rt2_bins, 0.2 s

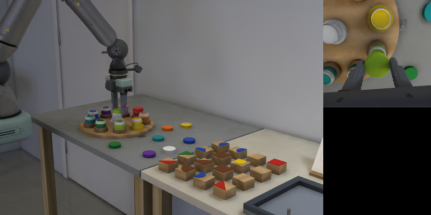R 397 -262 105, 0 0 -100, 0 -100 0, 43. Camera -478 -1511 522, 63 73 -26, 75 -66 0

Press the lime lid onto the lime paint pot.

0 127 128 128 128 128 128 181
